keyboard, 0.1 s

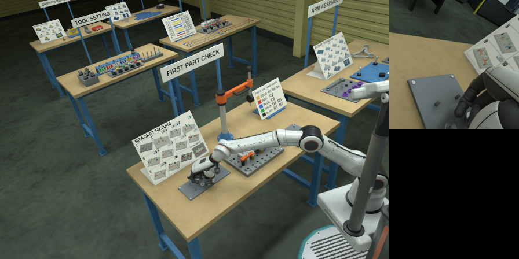R -125 1194 1148, -3 100 0, -96 -3 26, 20, tips 24 37 155, 24 96 157, 9 61 105, -14 57 94, -30 56 85. Base. Camera 1211, -8 57 81, 99 14 0

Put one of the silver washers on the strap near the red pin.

> f2
